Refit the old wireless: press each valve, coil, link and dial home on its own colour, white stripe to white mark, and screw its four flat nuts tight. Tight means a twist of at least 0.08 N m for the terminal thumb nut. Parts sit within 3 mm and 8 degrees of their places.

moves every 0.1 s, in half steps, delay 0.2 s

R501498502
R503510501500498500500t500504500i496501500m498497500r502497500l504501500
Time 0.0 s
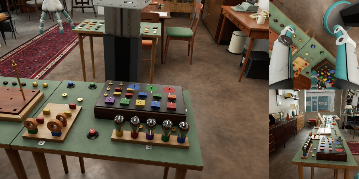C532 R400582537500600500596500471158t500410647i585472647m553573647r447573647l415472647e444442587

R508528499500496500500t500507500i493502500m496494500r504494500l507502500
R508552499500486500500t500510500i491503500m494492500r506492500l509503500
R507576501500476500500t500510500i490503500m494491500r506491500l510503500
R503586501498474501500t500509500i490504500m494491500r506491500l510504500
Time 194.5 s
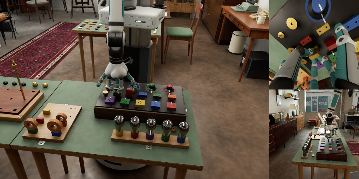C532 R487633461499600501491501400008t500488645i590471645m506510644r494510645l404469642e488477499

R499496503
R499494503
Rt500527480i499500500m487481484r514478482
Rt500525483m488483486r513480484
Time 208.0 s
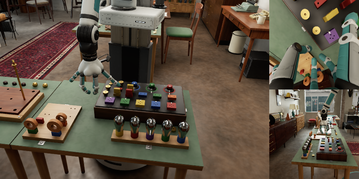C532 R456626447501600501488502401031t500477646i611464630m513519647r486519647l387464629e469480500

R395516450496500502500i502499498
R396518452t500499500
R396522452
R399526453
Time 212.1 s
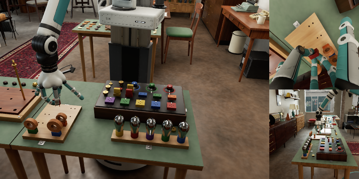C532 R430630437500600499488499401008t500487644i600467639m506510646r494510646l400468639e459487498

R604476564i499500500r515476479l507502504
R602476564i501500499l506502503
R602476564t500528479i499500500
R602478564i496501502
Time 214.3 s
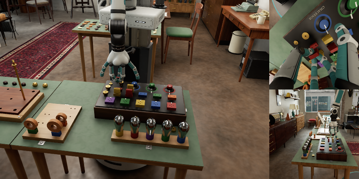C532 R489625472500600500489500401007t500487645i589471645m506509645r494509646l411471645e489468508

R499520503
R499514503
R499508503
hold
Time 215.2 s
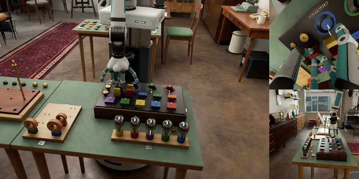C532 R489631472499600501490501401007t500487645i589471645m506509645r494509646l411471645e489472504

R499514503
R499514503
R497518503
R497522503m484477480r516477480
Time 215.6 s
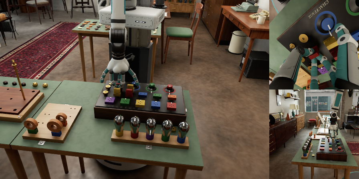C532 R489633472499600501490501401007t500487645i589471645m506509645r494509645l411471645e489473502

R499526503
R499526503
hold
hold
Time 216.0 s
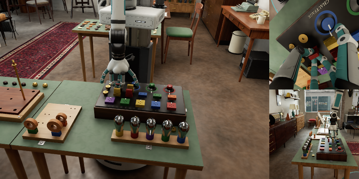C532 R489633472499600501490501401007t500487644i589471645m506509645r494509645l411471645e489474502

R499518503
R499510503
R499504503
R499498503
R499496503
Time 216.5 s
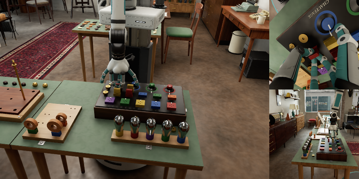C532 R489633472499600501490501401007t500487644i589471645m506509645r494509645l411471645e489473502

R499496503
hold
R499496503
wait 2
Rt500516491m491487491r509487491
R499496503500502500500t500500499m500499500r500499500
Rt500499500m500501500r500501500
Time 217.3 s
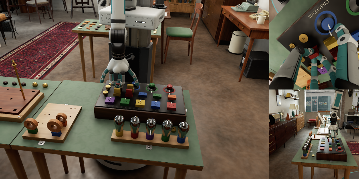C532 R489633472499600501490501401008t500487645i589471645m506509646r494509646l411471645e489473502

R499494503500498500500m500500499r500500499
R499478503t500500499m500500499r500500499
R499462498t500500499m500500499r500500499
R501452478t500496499i502500499m503504499r497503499l498500499
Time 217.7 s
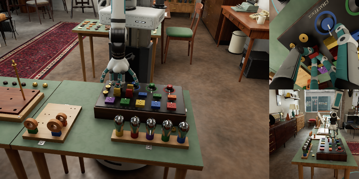C532 R489631472499600501490501400013t500484645i589471645m507511646r493511646l411471645e489472504

R501452454500496500500t500490501i511496494m507509500r493509500l489496494
R506462423500490500500t500486502i516495491m509511501r491511501l484495491
R508476398499484498500t500486502m509512501r491512501l485495490
R508488388499482498500i512496491l488496491
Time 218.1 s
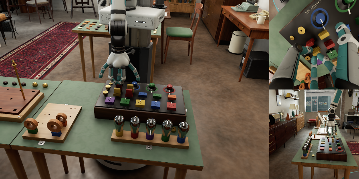C532 R489621462499600501494501400028t500476646i598468641m512517646r488517646l402468641e490468507

R507494386500480500500t500496500i509497492r496505500l491497492
R509498385498480501500t500499500r498503500
R509502385497480499500t500501500i505498496
R509506387497482499500l498499498
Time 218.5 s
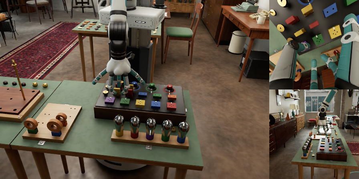C532 R491620436499600501508501400047t500467646i610464631m518525646r482525646l390464631e491477499

R507508392497486499500
R507512412497490499500
R504518435
R503532466
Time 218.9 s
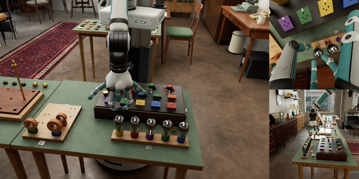C532 R493622413500600501519501402048t500468647i613463629m518526646r481526646l388463629e492492489

R500542489
R498540501
R497530503
R499514503
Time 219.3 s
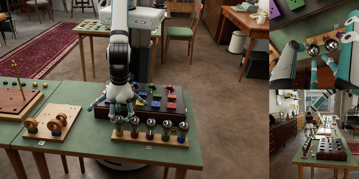C532 R494631408500600500519500402048t500468647i613463629m518526646r481526646l388463629e492501485

hold
hold
hold
R496498502t500503500m499498500r502498500
R495498502t500507500m496495500r504495500
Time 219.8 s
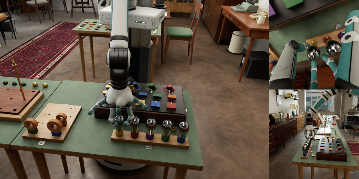C532 R494633408500600500519500402048t500468647i613463629m518526646r481526646l388463629e492502484

R495498502t500510500m494492500r506492500
Rt500503499m499498499r501498499
Rt500512494i498501502m494491495r506492495l502501502
R499496503t500523486i495502504m488483489r512483489l504502504
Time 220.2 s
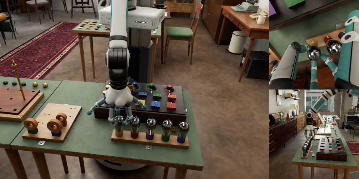C532 R493633408500600500519500402040t500473647i613463629m516523647r484523647l388463629e492502484

R499480503t500529481i494502505m484478485r516478485l506502505
R501460508i494502505l506502505
R515446524t500528482i494502505m484478485r516478485l506502505
R528436544t500527483i494502505l506502505
R542430560i494502504l506502504
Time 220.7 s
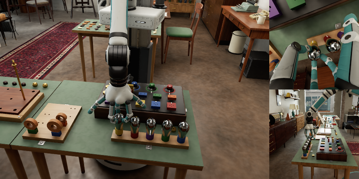C532 R494628409500600500519500402036t500476645i607465634m516522646r485522646l393465634e492495487

R549426572i494502504l506502504
R553430575i494502504l506502504
R549438572i493502504l507502504
R541450565
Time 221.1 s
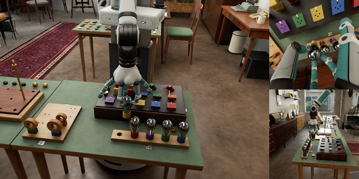C532 R503613422500600499519499402036t500476645i599468640m516522646r485522646l400468639e497478499

R535460555l507502504
R527476543i496502502m483478484l506502503
R520490531
R510498518i496501502
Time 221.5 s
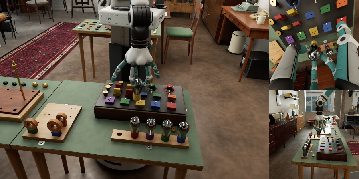C532 R512603435500600499519499402036t500476645i594469643m516522646r485522646l407470643e501468508

hold
hold
hold
R500510509
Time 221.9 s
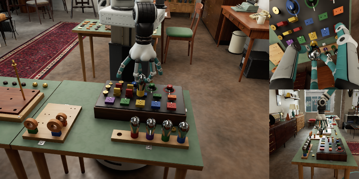C532 R514603438500600500519500402036t500476645i590471645m515522646r485522646l411471645e501468509

R501522517
R500528524497502499500
R501530528497504499500
R501534522
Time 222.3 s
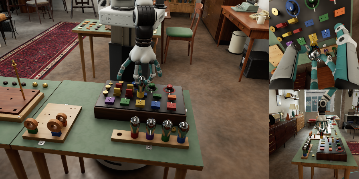C532 R515607440500600499519499402036t500476645i590471645m515522646r485522646l411471645e502468508

R500536511
R497530503
R498520501
R497510503
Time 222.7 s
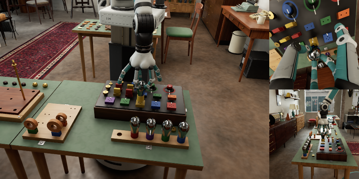C532 R515614443500600499518499402036t500476645i590471645m515522646r484522646l411471645e502471505

hold
R499504503
hold
Rt500526484
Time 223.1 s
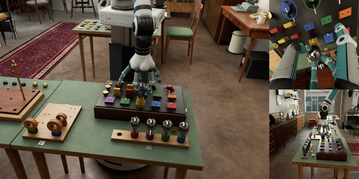C532 R515615443501600499518499402036t500476645i590471645m515522646r484522646l411471645e503472505

R497510503
R497518503
R497522503
R498524505t500527483m485478485
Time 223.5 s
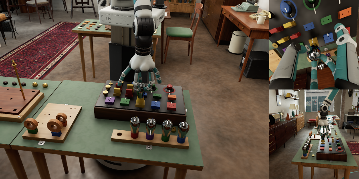C532 R515616443501600499518499402036t500476645i590471645m515522646r484522646l411471645e503472504

R499522503
R497526503
hold
hold
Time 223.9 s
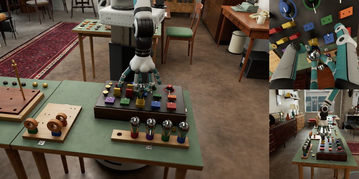C532 R515617443500600498518498402036t500475645i590471645m515521645r485521645l411471645e503473503

R496516502
R497506503
R497502503
R496498502
hold
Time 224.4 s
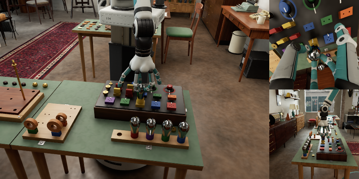C532 R515617443500600499517499402036t500475645i590471645m515521645r485521645l411471645e503473504

hold
R499498503
hold
Rt500522488m488484490r512483490
R499498503500502500500t500508496m496494497r504494497
Rt500499500m501500500r501500500
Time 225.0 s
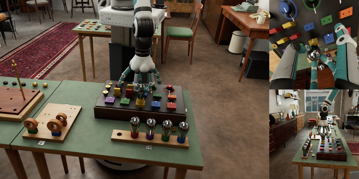C532 R515617443500600499518499402036t500475645i590471645m515521645r484521645l411471645e503473504

Rr500501500
R497500503500498500500m500501500
R497500503500500500500t500500499r499500500
R499496503
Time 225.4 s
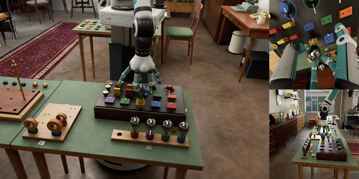C532 R515617443500600499517499401040t500472645i590471645m517523646r484523646l411471645e503473504

R499482503m500500499r499500499
R498464501500498500500
R498446495
R495440483500502500500t500498501i511496494m501502501r499502501l489496494
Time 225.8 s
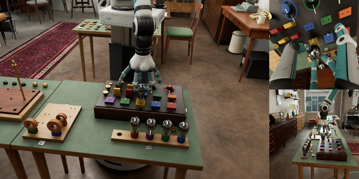C532 R515613443500600499517499401040t500472644i590471645m517523645r483523645l411471645e502471506

R492458458500506500500t500497502i515495491l484495491
R488486433500508500500t500496502i518494488m502502502l483494489
R486514412500512500500i514496490r499502501l487496491
R484530402500514500500i510497492m501501501l491497492
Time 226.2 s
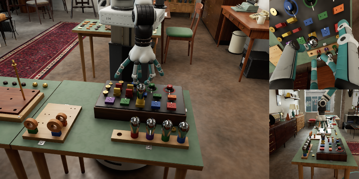C532 R513605434500600499514499401044t500470646i602466638m518525646r482525646l397467638e501471506

R482544403500516500500l494498495
R483554411500516500500l497499497
R488564433498512501500i501500499l496499496
R492570456498508501500i501500499l497499497
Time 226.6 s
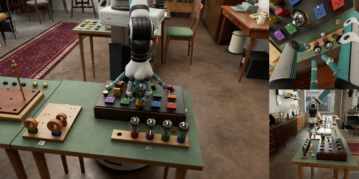C532 R510614413500600501502501400047t500468646i612463630m519525647r481526647l390464632e500488492

R496566480l497499497
R498556496
R499540503
R499528503i502499498
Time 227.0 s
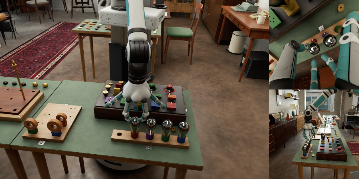C532 R509629406500600501499501400047t500468646i611464631m519525647r481526647l389464631e500501485

R499514503
R499504503
Ri501500499
hold
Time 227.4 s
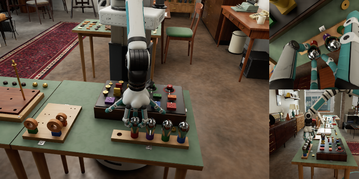C532 R509633406500600500499500400047t500468646i612463630m519525647r481526647l388464630e500504484

Rt500501500m499498500r501499500l499500499
Rt500505500m496495500r503496500
R497496503t500508500m495493500r505493500
Rt500510500m496495500r506492500
Rt500499500m499499499r501498500
Rt500511494i500500499m493490494r506492495l499500499
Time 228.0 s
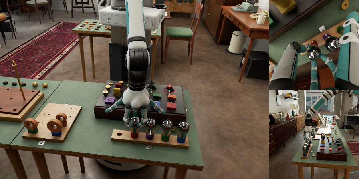C532 R509633406500600500499500400038t500473647i611464631m516522648r484522648l390464632e500504484

R499498503t500522486i498501502m487482488r512483488l502500501
R499482503t500531480i495502504m483477484r516478484l505501504
R499462503i494502505r516478484l506502505
R502438504i494502505m483477484l504502503
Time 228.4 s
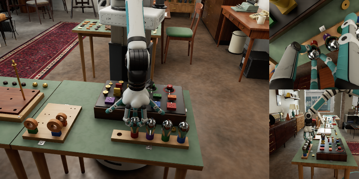C532 R509632406500600500499500400035t500474646i608465634m515520646r485521646l394465635e500503484

R506420508i494502505l503501502
R520412515i495502504
R534418529
R553430540t500528482i499500501l498499499
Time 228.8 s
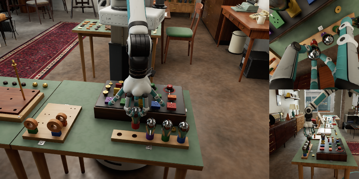C532 R511616408500600500499500400035t500475645i601467639m515521646r485521646l402468641e500492489

R569444548
R581458556
R586470563
R584480562
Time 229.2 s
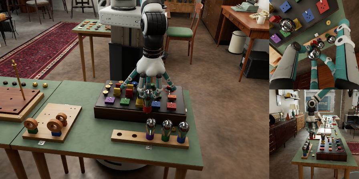C532 R525604417499600500499500400035t500475645i599468641m515521646r485521646l401468640e507481498

R577486556
R567492547
R554496540
R540504531
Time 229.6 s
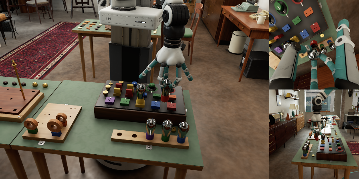C532 R543601429499600500499500400035t500475645i599468641m515521646r485521646l400467640e514475505

R527508521
R512506512
R502500505
hold
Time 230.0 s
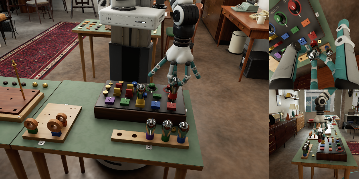C532 R549603433499600500499500400035t500475645i599468641m515521646r485521646l400467640e517475506

hold
R500510509499500498500
R501522517
R500530526
R501530528497498499500
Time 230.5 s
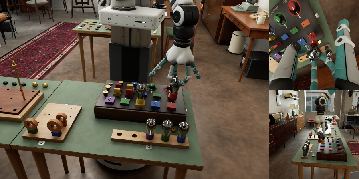C532 R549604435500600500499500400035t500475645i599468641m515521646r485521646l400467640e518476506

R500534520
R500534511
R500530504
R499520503
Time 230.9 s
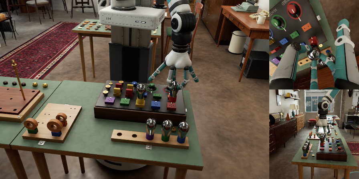C532 R550612439501600499500499400035t500475645i599468641m515521646r485521646l400467640e519477505

R497512503
hold
hold
R499512503
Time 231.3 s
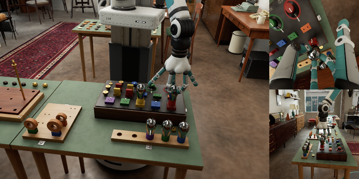C532 R550615439501600499500499400035t500475645i599468641m515521646r485521646l400467640e520479504

R499518503t500527484i501500499m484476484r516477484l501501500
R497522503
R496526506t500528483m483477484r516478485l502501501
R497524503l505502503
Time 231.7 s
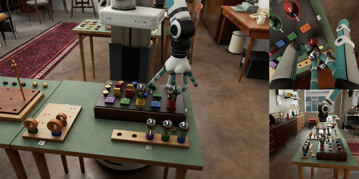C532 R550616438501600499500499400035t500475645i598468641m515521646r485521646l401468641e520480503

R497528503l506502503
hold
R497526503
R497518503l504501502
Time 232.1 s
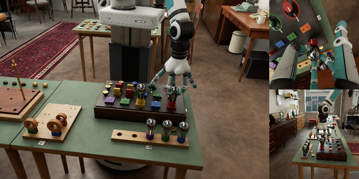C532 R550617439501600498500498400035t500475645i596469643m515521646r485521646l406470643e520480503

R497508503
R497504503
R497500503
hold
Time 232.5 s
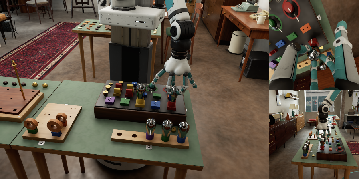C532 R550617439501600499500499400035t500475645i595469643m514521646r485521646l410471645e520480503

R497500503
hold
hold
R499500503500502500500t500515492i502499499m491488493r508488493
R499500503500504500500t500499500i501500500m500499500r500499500
